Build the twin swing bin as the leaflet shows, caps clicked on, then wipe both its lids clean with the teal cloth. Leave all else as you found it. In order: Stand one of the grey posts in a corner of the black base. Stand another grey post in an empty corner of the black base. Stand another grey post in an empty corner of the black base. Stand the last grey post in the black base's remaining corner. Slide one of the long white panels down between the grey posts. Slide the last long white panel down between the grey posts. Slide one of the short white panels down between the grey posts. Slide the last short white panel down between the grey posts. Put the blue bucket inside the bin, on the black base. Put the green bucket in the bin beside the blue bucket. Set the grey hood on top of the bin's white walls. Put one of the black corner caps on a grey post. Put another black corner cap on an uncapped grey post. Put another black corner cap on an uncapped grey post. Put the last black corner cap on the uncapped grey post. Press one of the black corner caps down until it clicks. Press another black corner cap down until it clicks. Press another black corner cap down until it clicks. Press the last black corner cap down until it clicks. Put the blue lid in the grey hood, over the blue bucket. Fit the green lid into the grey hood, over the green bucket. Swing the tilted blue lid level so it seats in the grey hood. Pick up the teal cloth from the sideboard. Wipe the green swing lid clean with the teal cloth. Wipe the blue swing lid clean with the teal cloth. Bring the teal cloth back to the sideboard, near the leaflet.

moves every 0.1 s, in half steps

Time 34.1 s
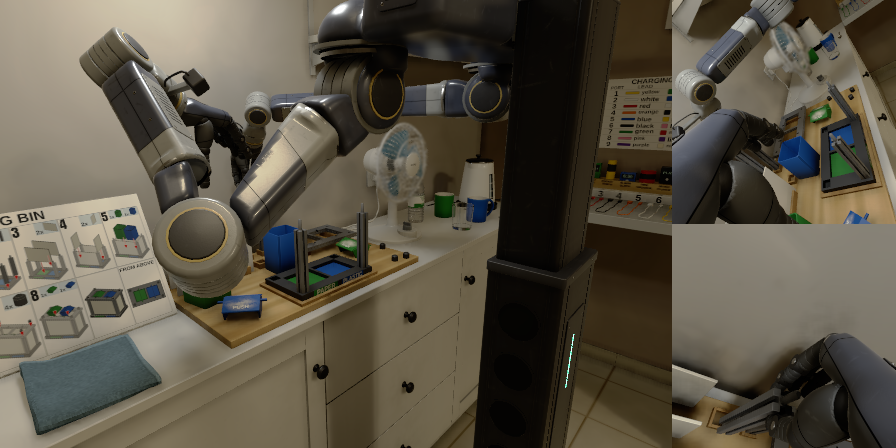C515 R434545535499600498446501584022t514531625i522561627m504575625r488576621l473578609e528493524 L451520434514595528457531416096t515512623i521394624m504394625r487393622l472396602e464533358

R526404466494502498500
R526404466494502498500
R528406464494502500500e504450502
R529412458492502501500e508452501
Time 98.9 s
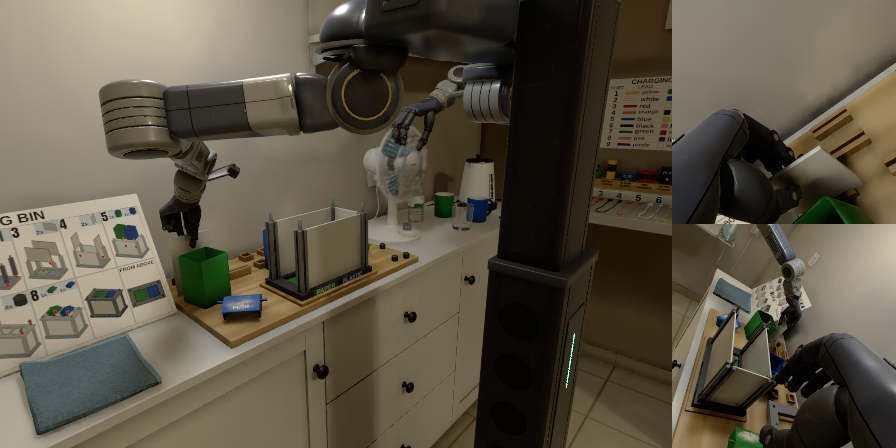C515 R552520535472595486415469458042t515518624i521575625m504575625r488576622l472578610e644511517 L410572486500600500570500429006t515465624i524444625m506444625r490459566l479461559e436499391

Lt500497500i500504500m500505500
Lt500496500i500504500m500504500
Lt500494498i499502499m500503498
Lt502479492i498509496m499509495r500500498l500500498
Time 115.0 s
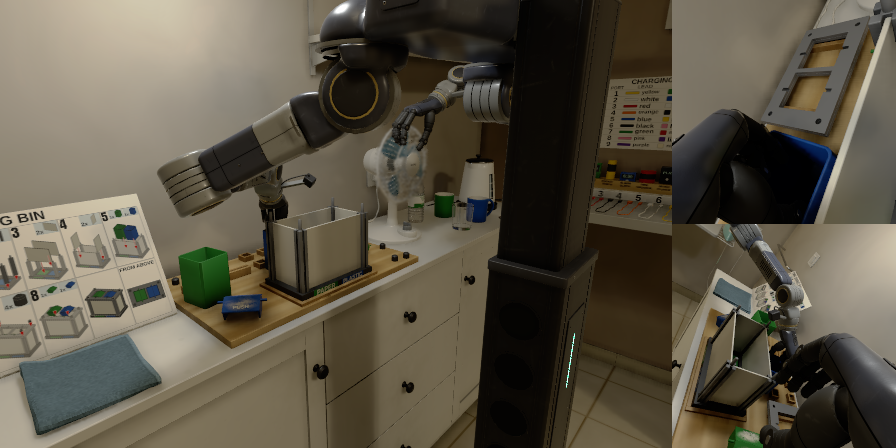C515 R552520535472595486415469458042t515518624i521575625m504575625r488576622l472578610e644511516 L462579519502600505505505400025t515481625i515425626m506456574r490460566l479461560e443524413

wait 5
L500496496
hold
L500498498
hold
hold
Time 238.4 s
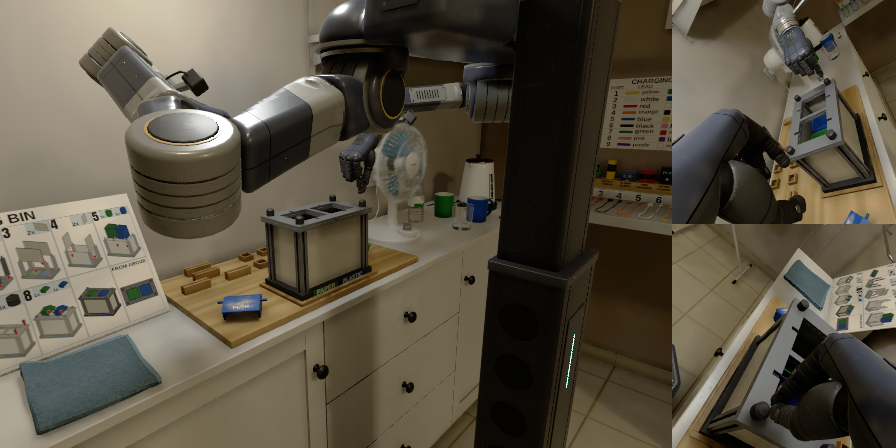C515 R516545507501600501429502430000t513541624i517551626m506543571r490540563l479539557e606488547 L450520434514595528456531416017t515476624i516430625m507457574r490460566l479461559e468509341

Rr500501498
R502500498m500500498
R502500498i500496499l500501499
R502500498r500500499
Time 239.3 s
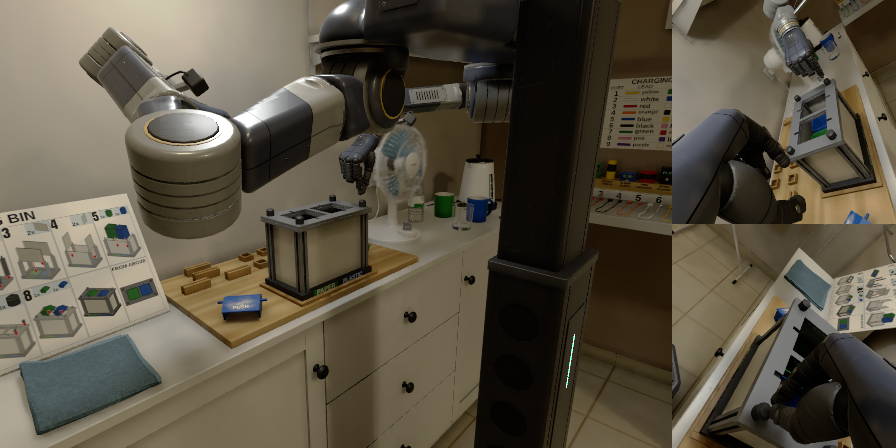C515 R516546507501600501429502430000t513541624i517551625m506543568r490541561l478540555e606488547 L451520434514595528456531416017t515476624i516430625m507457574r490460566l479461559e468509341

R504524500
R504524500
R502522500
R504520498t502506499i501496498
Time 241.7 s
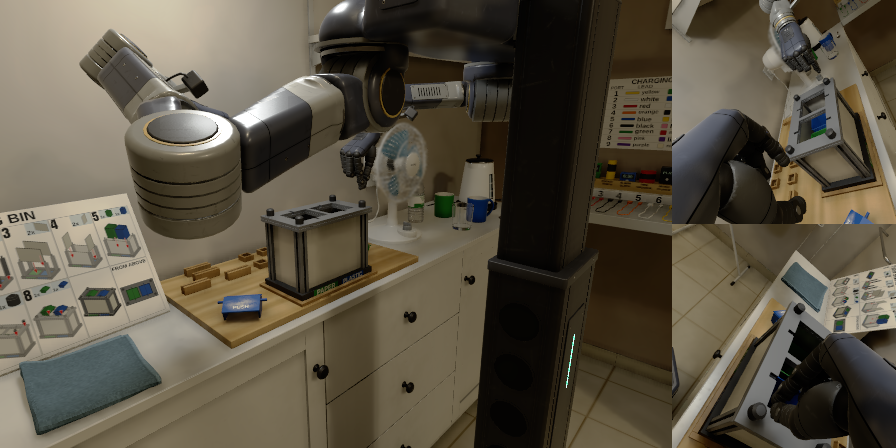C515 R517542507500600500428500430000t513542624i517552626m506544572r490540563l479539557e607487547 L450521435514595528455531416022t515479624i515427626m507457574r490460566l479461559e468509341

R538480526494508506500i501495498m500500497l501501498e559506476 L503540508503518510500t500523500i499478500
R555470540493512511500r500501498l500500498e590516462 L503556510505526514500t500525500i500477500
R567460550491516515500e602528443 L503562512505530516500i500483500
R574456553491516515500m500500499l500500499e598526435 L501566512505530518500
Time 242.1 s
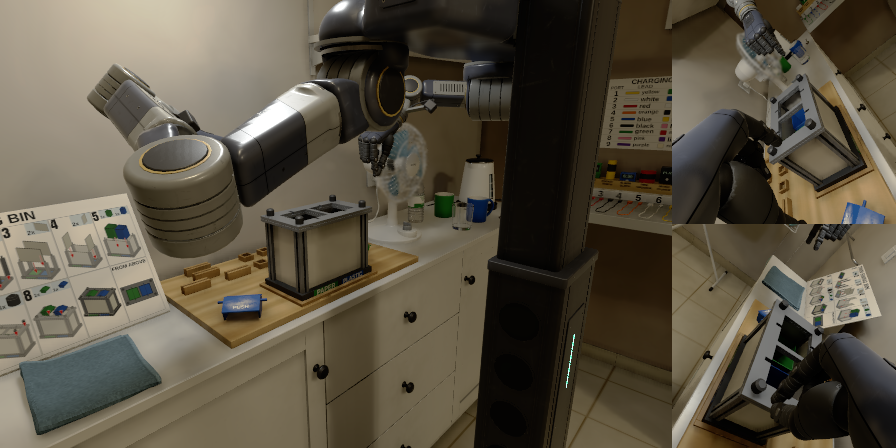C515 R529535516491599495422490438000t513542624i517552626m506544569r490541561l478540555e625491538 L450534437510595528436528428062t515506625i515400625m507457574r490460566l479461559e466515345

R576460553489516513500e584532432 L501570512505530516500
R572456553489516515500t502504498i501496499e572530431 L499566512503530516500
R570458554489518515500e558526434 L499568512503530518500
R570460552489516513500e548522441 L499568512505530518500
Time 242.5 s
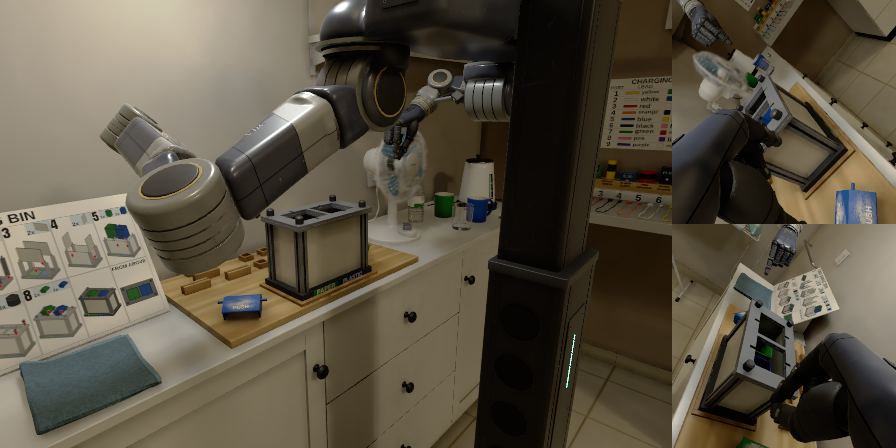C515 R542526527480597490417478448000t513542624i518552626m506544569r490541561l479540555e642497523 L450547440505595530420522444063t515507625i515401626m507457574r490460566l479461559e463521351

R563462546491514511500e531522456 L501566512505530516500
R546472535493510509500e512530475 L501566512505530516500
R529484520494506504500i500497499e503532488 L499566512505530518500
R513494509 L497568510505530518500
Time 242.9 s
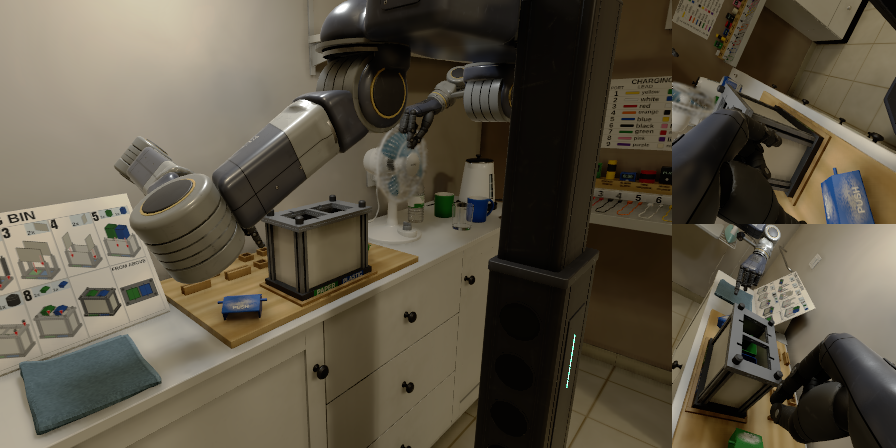C515 R552520535472595486415469457000t513541624i518552626m506544569r490541561l479540555e647504516 L449564443500594533406512467063t515507625i515401626m507457574r490460566l479461559e461526356

R504498502500502500500t501504499 L499568510505530516500
L501566510505530516500
L501562508505526516500
L500550506503518510500e495508514
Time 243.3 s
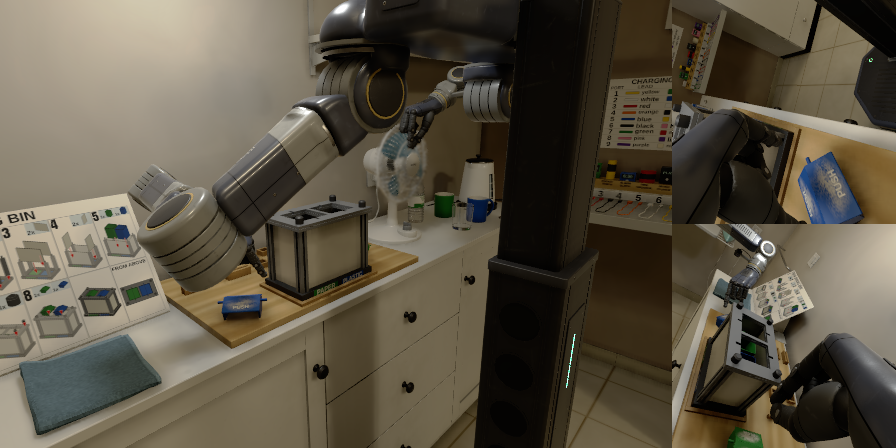C515 R552520535472595486415469458000t513541624i518552626m506544569r490541561l479540555e647504515 L449579446497593537401502488063t515507625i515401626m507457574r490460566l479461559e460531361

L500534504500510506500
L500516500
hold
hold
hold
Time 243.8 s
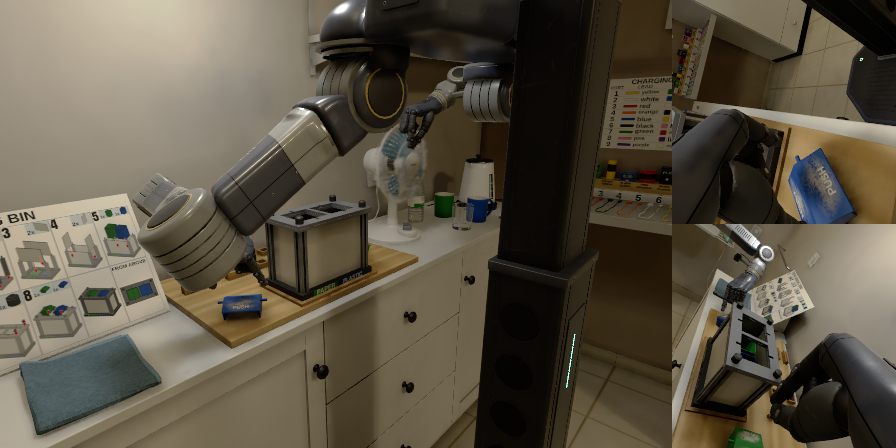C515 R552520535472595486415469458000t513541624i518552626m506544569r490541561l479540555e647504515 L448582446497593537400500491063t515507625i515401626m507457574r490460566l479461559e459531362

hold
L500498498
L498498498
hold
Rt501503499i500498499
Rt501503498
hold
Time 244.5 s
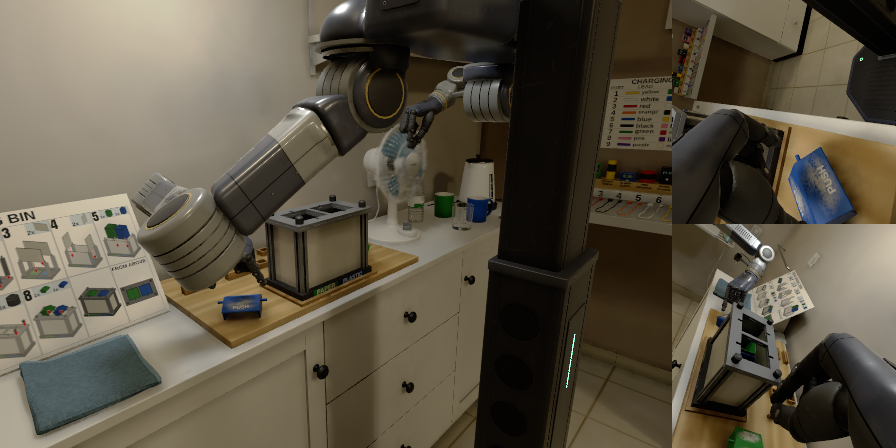C515 R552520535472595486415469458000t513541624i518552626m506544569r490541561l479540555e647504515 L448582446497593537400500490063t515507625i515401626m507457574r490460566l479461559e459531363

L502504498
L502518498
L502534498
L502548498
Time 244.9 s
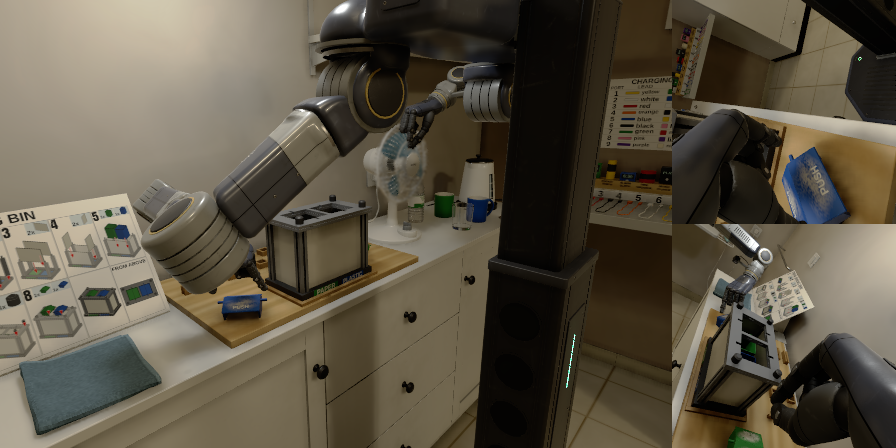C515 R552520535472595486415469458000t513541623i518552625m506544569r490541561l479540555e647504515 L448585446497593537400500491063t515507625i515401626m507457574r490460566l479461559e460533363

L502550498
L502542498e504510506
L502528498
L502514498
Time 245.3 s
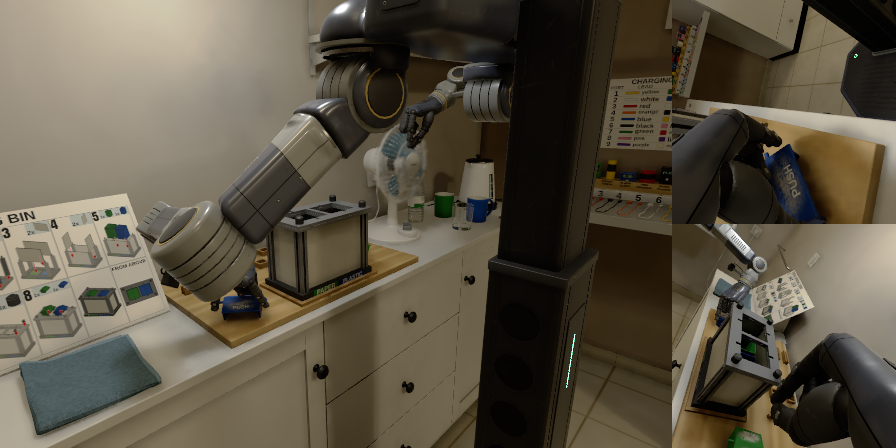C515 R552520535472595486415469458000t513541623i518552625m506544569r490541561l479540555e647504515 L448595446497593537400500490063t515507625i515401626m507457574r490460566l479461559e462536364

hold
L500498500
hold
Lt500496500i500501500
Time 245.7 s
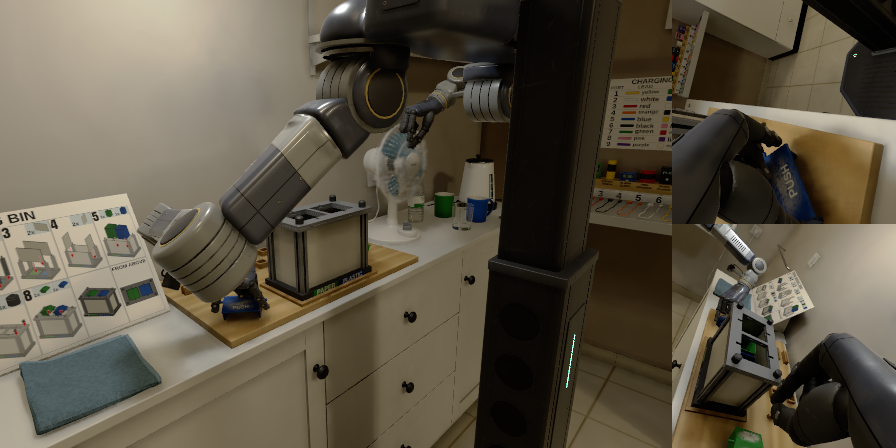C515 R552520535472595486415469458000t513541623i518552625m506544569r490541561l479540555e647504515 L448595446497593537400500490063t515507625i515401626m507457574r490460566l479461559e462536365

hold
Lt500496500
Lt500497500i500498499
Lt500496500
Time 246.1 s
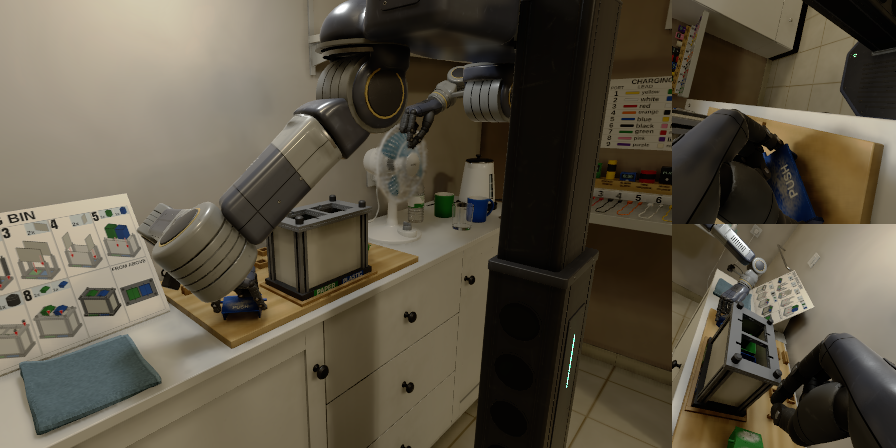C515 R552520535472595486415469458000t513541623i518552625m506544569r490541561l479540555e647504515 L448595446497593537400500490055t515501625i515407627m507457574r490460566l479461559e462536365

hold
Lt500497500i500491498
Lt500494501i501500500m500500499
Lt501482501i501513502m500500497r500500497l500499498
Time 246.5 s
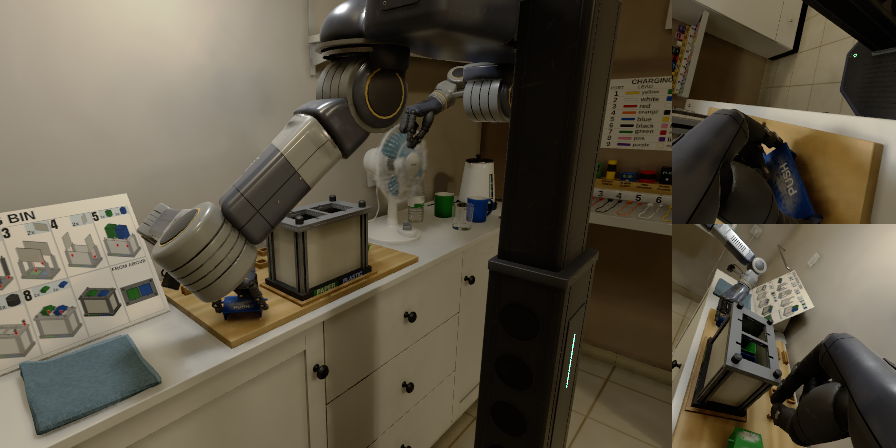C515 R552520535472595486415469458000t513541623i518552625m506544569r490541561l479540555e647504515 L448595446497593537400500490051t515497625i515405627m507457574r490460566l479461559e462536365

Lt501471499i501528502l501500497
Lt502472498i501525501m500500497r500500497l501499497
Lm500500497r500500497l501499497
Lt501471497i501521500m500500497r500500497
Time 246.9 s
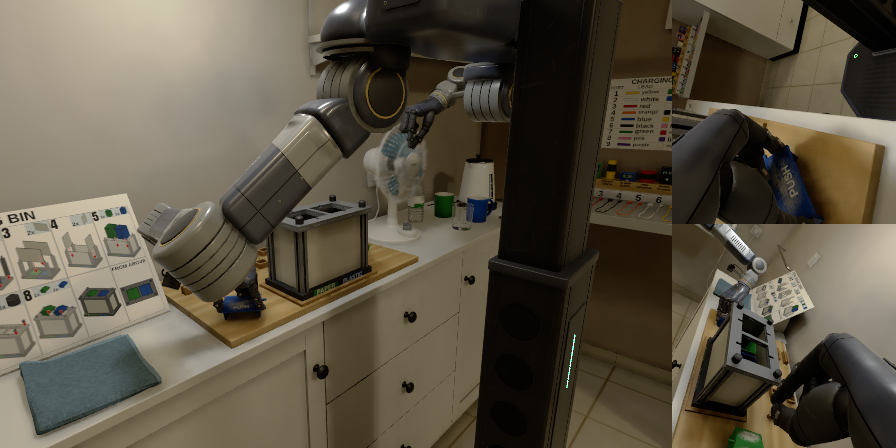C515 R552520535472595486415469458000t513541623i518552625m506544569r490541561l479540555e647504515 L449595446497593537400500491048t515496625i515411628m507457570r490460562l479460556e462536365

Li501520500m500500497l500500498
Lm500500497r500499497l500500498
hold
Rt501504499 Lm500500497r500499497l500499498
Ll502502501
hold
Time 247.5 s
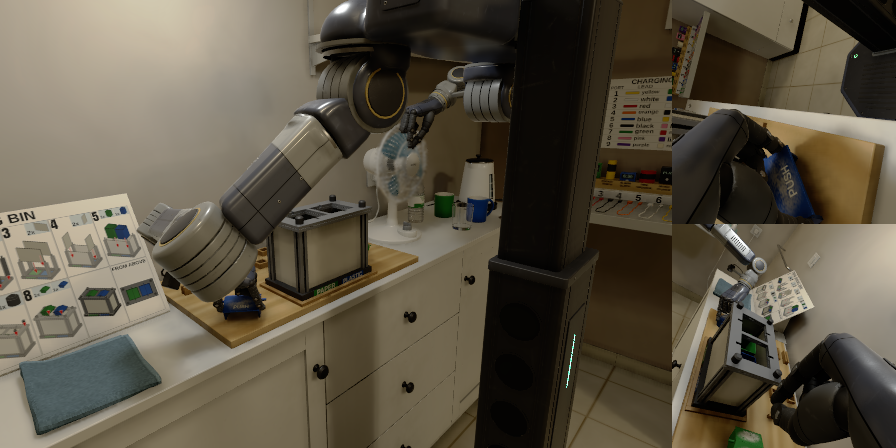C515 R552520535472595486415469458000t513541623i518552625m506544569r490541561l479540555e647504515 L449595446497593537400501491047t515496625i515411628m507457565r490459557l479461553e462536365

hold
hold
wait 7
Le512516503
Le523530509
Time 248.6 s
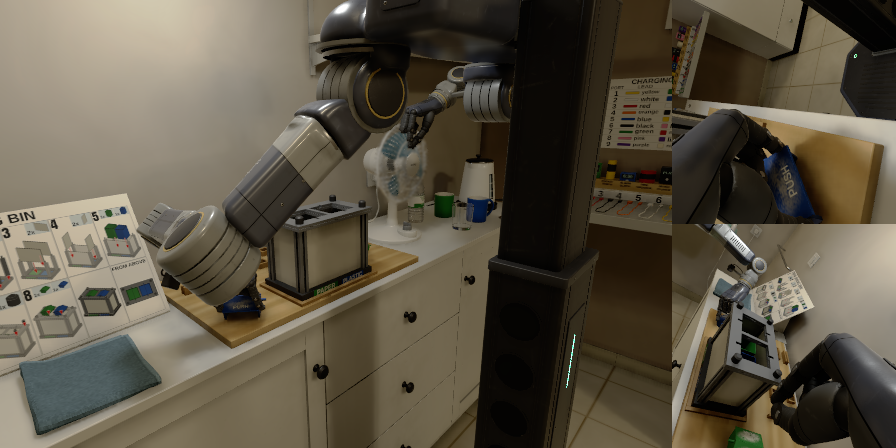C515 R552520535472595486415469458000t513541623i518552625m506544569r490541561l479540555e647504515 L448595446497593537400500491047t515496625i515411628m507457565r490459557l480462554e463537365

L500496498e521528509
L500478498
L504454502500496500500
L511432509498484494500
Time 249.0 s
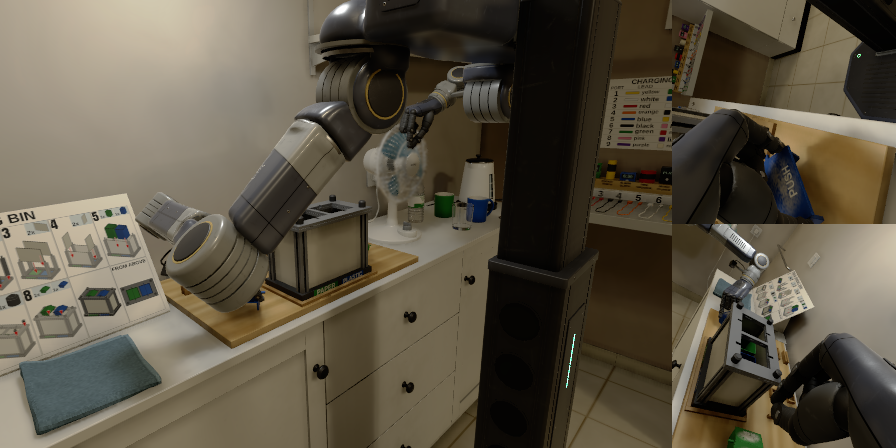C515 R552520535472595486415469458000t513541623i518552625m506544569r490541561l479540555e647504516 L448590446496593537401500489047t514496625i515411628m507457565r490459557l480462554e465540365

L515418515497474488500
L517414519495468486500e495490492
L519414521495466486500e494486494
L520414523495466486500e492488497
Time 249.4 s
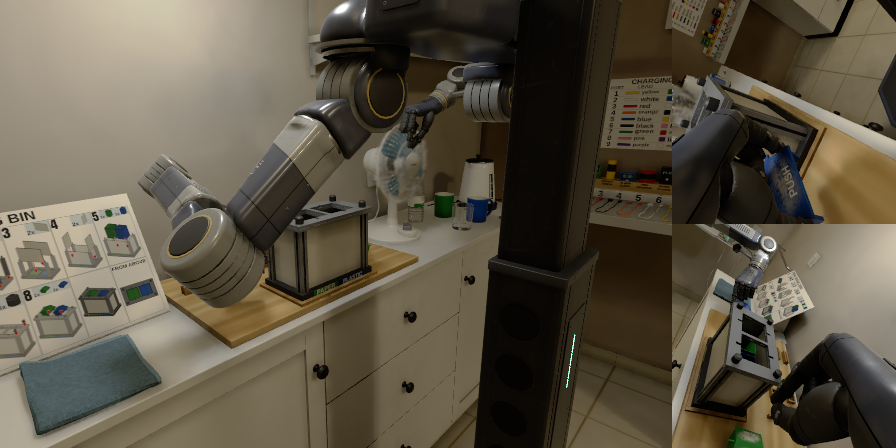C515 R552520535472595486415469458000t513541623i518552625m506544569r490541561l479540555e647504515 L452570451497595532407509464047t514496625i515411628m507457565r490459557l480462554e464538364

L518414523497466484500e490488499
L517416521497466484500e486484499
L517416521495466484500e482480499
L519416521495466484500e480478501
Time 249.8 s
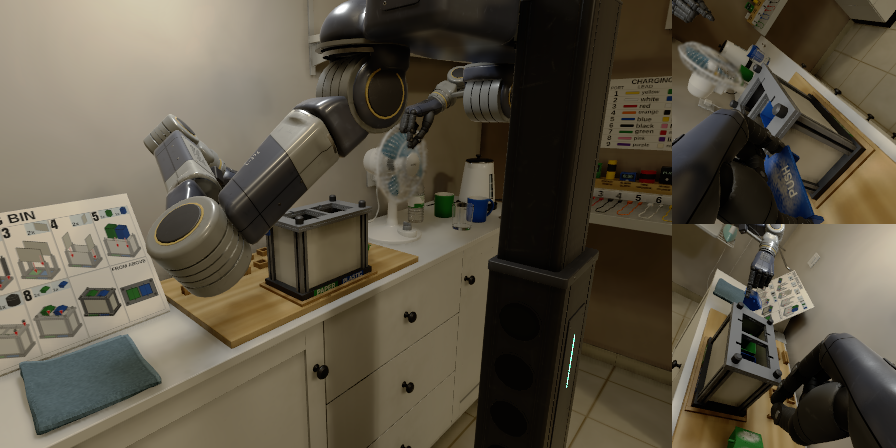C515 R552520535472595486415469458000t513541623i518552625m506544569r490541561l479540555e647504515 L456551456500596528421518441047t514496625i515411628m507457565r490459557l480462554e461534363

L519414521497466486500e478474501
L519414521495466486500e474468502
L517416519495466484500e470462504
L517416519497466484500e470456504
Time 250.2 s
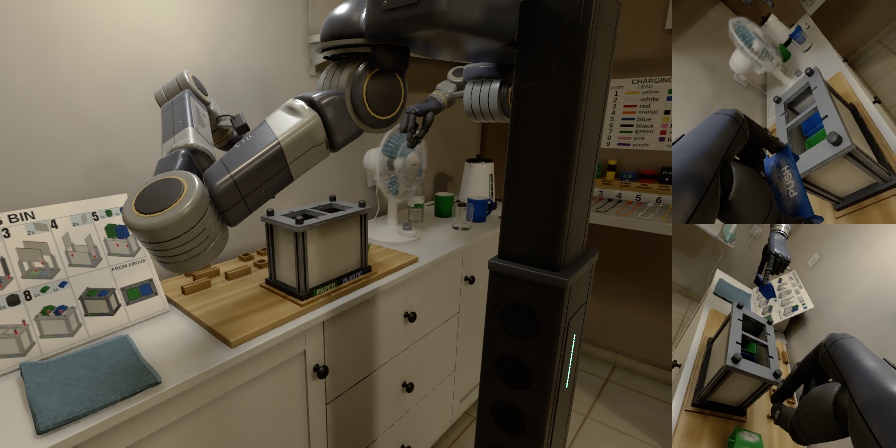C515 R552520535472595486415469458000t513541623i518552625m506544569r490541561l479540555e647504515 L460532461504597525441522422047t514496625i515411628m507457565r490459558l480462554e455527364

L519416521497466484500e468450506
L519416521495466484500e466442508
L518420523495466486500e467436512
L516430531495466486500e467436520
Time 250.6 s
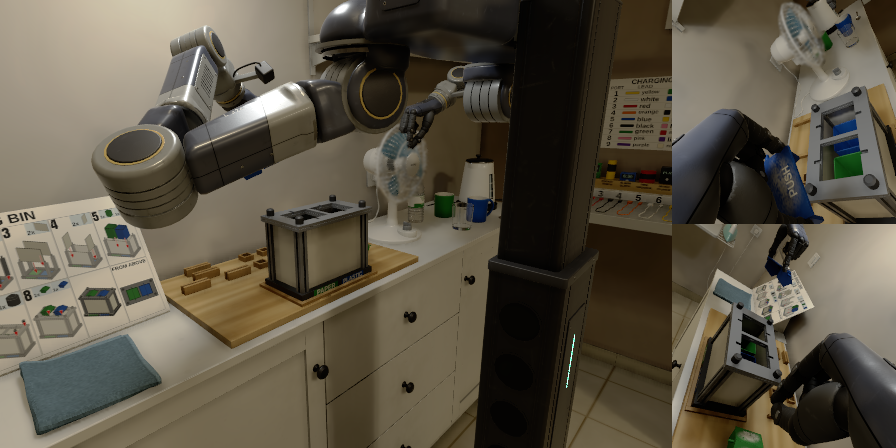C515 R552520535472595486415469458000t513541623i518552625m506544569r490541561l479540555e647504515 L464515466508597523466524409047t514496625i515411628m507457565r490459557l480462554e448514366

L515446543495466484500e468438528
L514466559497466484500e470438534
L515482569497466486500e471444546
L524494567495466486500e473450550
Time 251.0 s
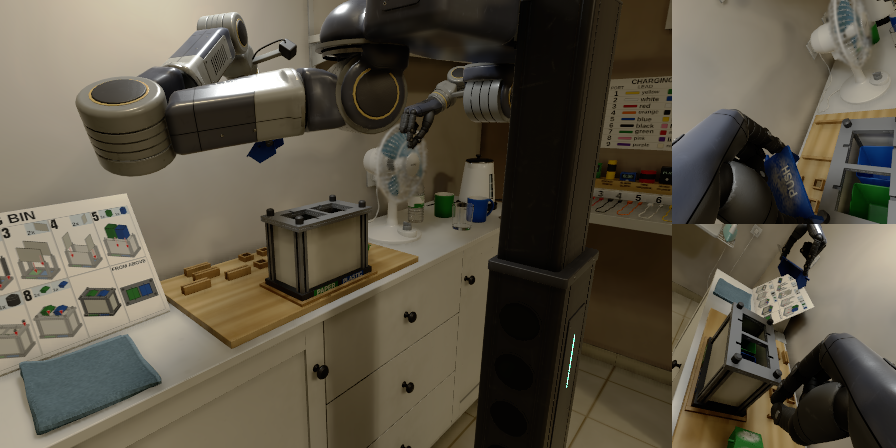C515 R552520535472595486415469458000t513541623i518552625m506544569r490541561l479540555e647504515 L467508478512597522489523403047t514496625i515411628m507457565r490459557l480462554e441500374

Rt501503499 L540498556495464486500e479446549
L559502540497464486500e485442543
L570508529497466486500e489440549
L568522528497466484500e492448559
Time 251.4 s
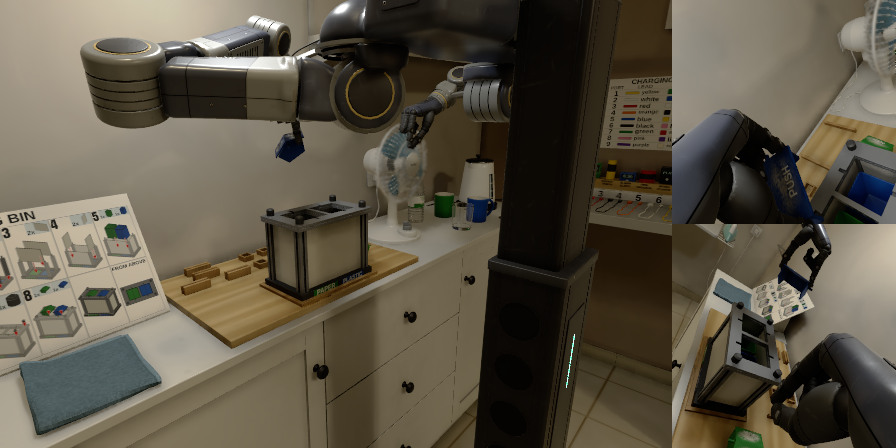C515 R552520535472595486415469458000t513541623i518552625m506544569r490541561l479540555e647504515 L480509489517596522520519404047t514496625i515411628m507457565r490459557l480462554e437487385

L558536532495466484500
L549550539495466484500
L541560543495464486500
L537564544495464486500
